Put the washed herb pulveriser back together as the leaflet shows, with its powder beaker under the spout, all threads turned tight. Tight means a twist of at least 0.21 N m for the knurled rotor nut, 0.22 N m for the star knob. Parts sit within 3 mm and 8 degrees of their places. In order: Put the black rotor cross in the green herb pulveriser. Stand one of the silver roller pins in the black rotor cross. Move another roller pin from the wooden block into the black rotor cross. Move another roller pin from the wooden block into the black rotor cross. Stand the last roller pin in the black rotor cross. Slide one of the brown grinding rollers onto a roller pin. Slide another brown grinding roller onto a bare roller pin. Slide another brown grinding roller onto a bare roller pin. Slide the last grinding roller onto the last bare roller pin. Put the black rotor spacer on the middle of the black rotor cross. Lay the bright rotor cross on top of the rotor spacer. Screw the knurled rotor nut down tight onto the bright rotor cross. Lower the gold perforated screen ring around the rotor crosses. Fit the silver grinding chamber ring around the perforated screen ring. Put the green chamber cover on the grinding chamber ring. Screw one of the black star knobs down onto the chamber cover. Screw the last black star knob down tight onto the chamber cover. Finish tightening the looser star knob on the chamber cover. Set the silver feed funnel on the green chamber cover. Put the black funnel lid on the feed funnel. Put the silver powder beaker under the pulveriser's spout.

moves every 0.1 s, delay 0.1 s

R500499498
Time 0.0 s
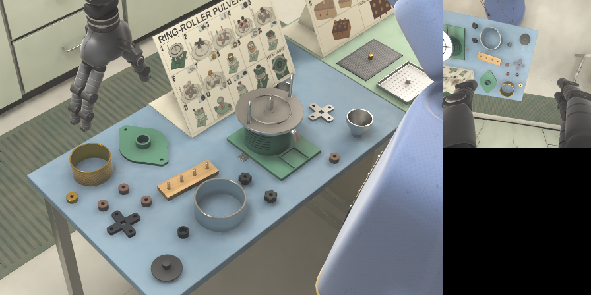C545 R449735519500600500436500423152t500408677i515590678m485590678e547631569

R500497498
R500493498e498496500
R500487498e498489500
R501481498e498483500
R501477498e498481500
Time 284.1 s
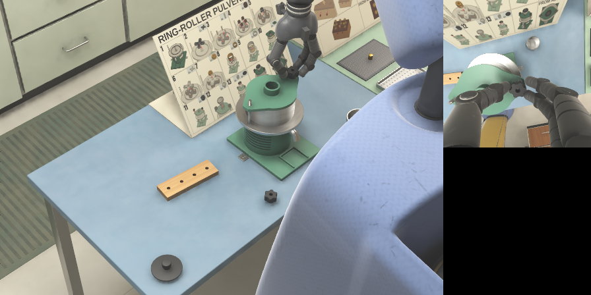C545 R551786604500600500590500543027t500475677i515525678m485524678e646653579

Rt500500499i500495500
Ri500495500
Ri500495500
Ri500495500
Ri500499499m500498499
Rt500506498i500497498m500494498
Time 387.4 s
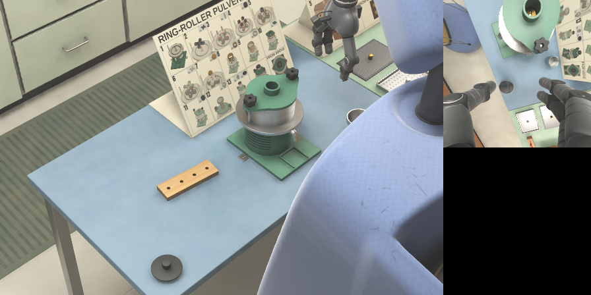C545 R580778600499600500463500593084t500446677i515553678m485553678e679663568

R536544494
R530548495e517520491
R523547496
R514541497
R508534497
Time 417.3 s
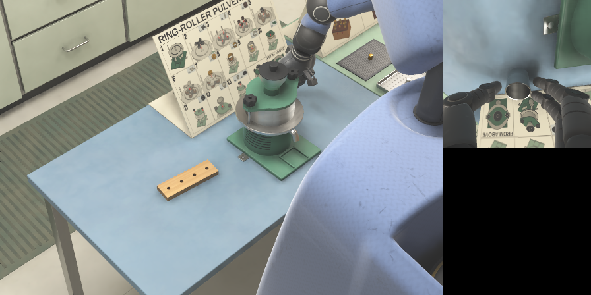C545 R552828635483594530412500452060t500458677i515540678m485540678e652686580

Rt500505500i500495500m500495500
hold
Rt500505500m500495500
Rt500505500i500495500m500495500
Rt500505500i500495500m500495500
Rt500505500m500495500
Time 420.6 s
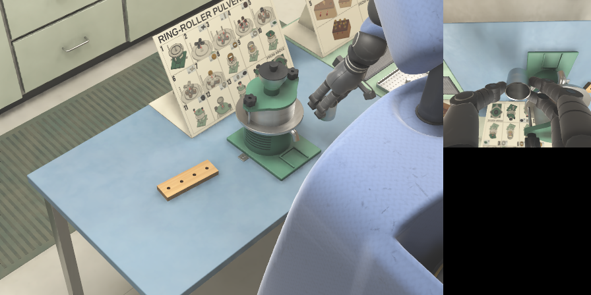C545 R576803590479594528422501438038t500469676i515532678m485528678e692677561

R478519447499496500500
R482525458
R489529472
R495528484500499500500
R498521492e500519499
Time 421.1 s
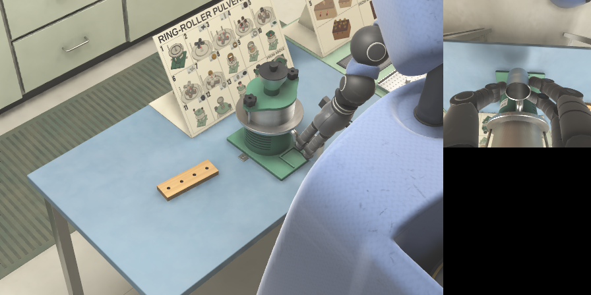C545 R566815563477594526426501433038t500469676i515532678m485528678e678682570

R499513497e506518495
R500506498
R500502499
hold
hold
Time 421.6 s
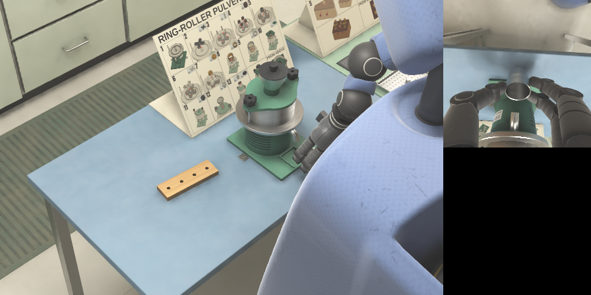C545 R565823561477594526426501432038t500469676i515532678m485528678e677689570

hold
hold
hold
R498498501e499495500
R495499505499500500500e497495501
R490499510
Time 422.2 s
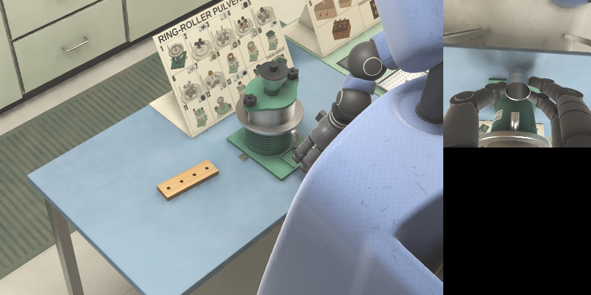C545 R564823562477594526426500432038t500469676i515532678m485528678e676688570

R488500513499500499500
R485498516499500499500
R484498517499500500500
R487498513499500500500
R491498508
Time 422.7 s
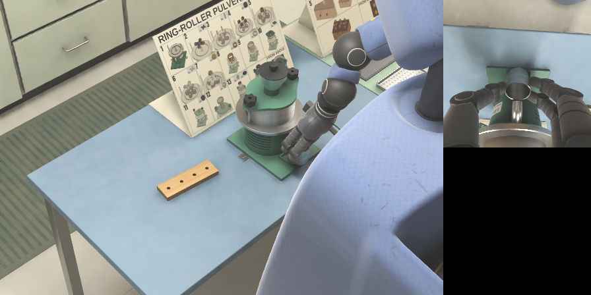C545 R557823571478595523426499432038t500469676i515532678m485528678e670687573

R495498504
R497498502500500500500
hold
hold
hold
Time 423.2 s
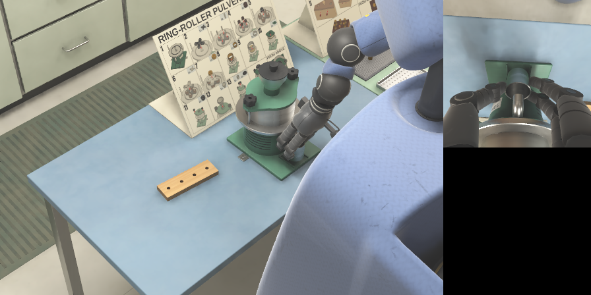C545 R555823573478595523426499432038t500469676i515532678m485528678e667687574

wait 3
R499499498
R499500498
R499501499
R499502499
R500503499
R500503499
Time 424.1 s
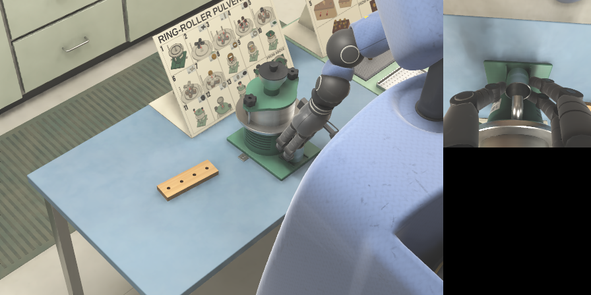C545 R555824573478595523426499432038t500469676i515532678m485528678e667688575

R500503498
R500502498
R500500499
R500498499
hold
hold
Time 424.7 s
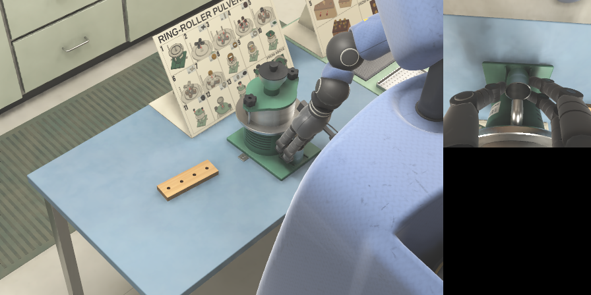C545 R555826573478595523426499432038t500469676i515532678m485528677e666689575

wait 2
Rt500505499i500495499m500496499
Rt500501500i500499500m500499500
Rt500499500i500501500m500501500
Rt500498500i500503500m500503500
Rt500496500i500504500m500504500
Rt500493500i500507500m500509500
Rt500487500i500512500m500514500
Ri500509500
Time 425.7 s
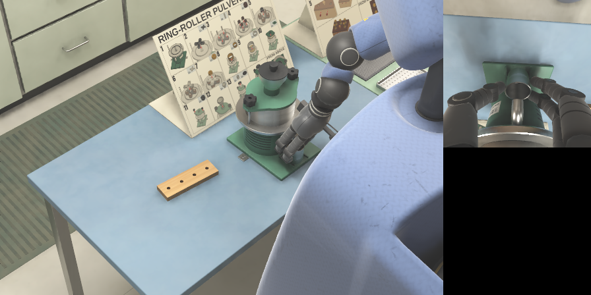C545 R555826573478595523426499432046t500465677i515536678m485532678e667689575

Rm500508500
hold
hold
Rt500499500
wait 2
R500498497
R503497495
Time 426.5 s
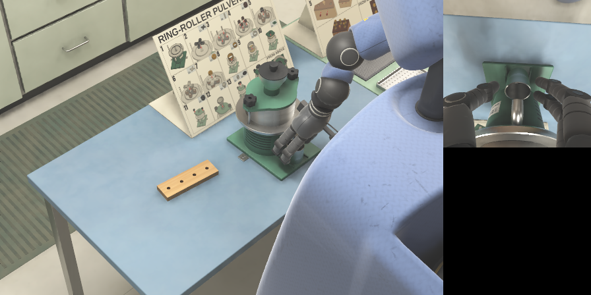C545 R555826573478595523426499432069t500453677i515545678m485545678e667689575

R507495491
R511492486
R515486482
R519478479499500499500
R520470477497500497500e519483493
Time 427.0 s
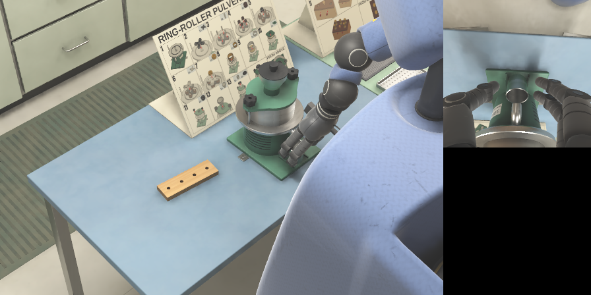C545 R560822568478595523426499432069t500453677i515545678m485545678e672688572

R518463478495500494500
R515458482493500492500
R513455485491500491500
R511456487491500490500e493474503
R508458490492501491500e490473504
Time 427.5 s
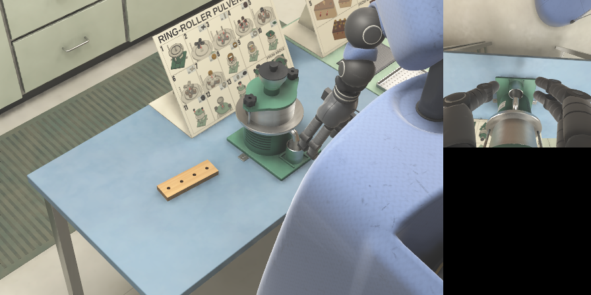C545 R570803557486598513427499432069t500453677i515545678m485545678e678677570

R505464493493501492500e492479503
R503471494494500493500
R503479495496500495500
R501483497497500496500
R500489497
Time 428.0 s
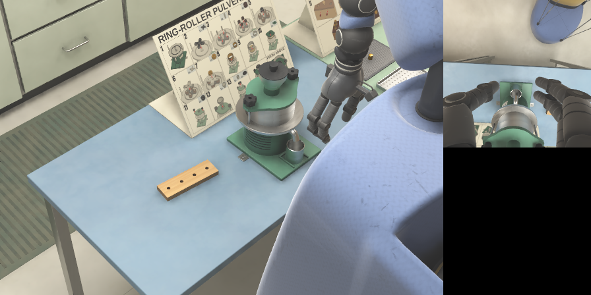C545 R573786553497600502426500433069t500453677i515545678m485545678e675667571

hold
hold
R500499499
hold
hold
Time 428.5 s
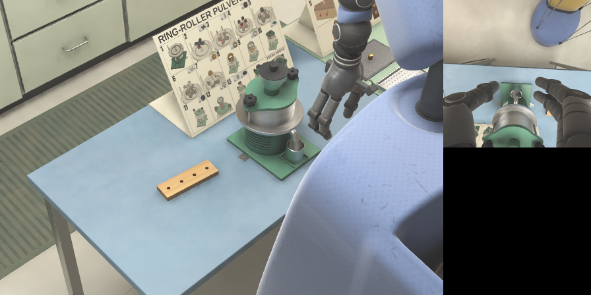C545 R573783553500600500426500433069t500453677i515545678m485545678e673665571

hold
hold
hold
hold
hold
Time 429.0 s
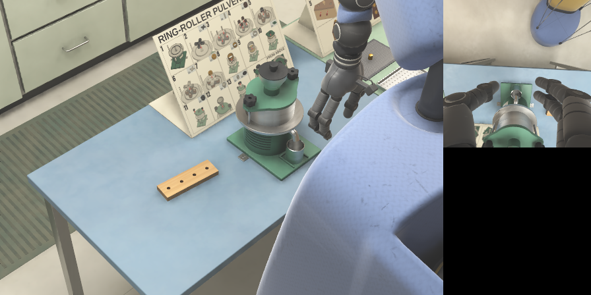C545 R573783553500600500426500433069t500453677i515545678m485545678e673665571

hold
hold
hold
hold
hold
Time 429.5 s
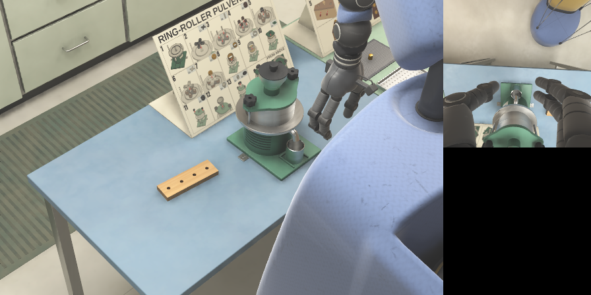C545 R573783553500600500426500433069t500453677i515545678m485545678e673665571

done
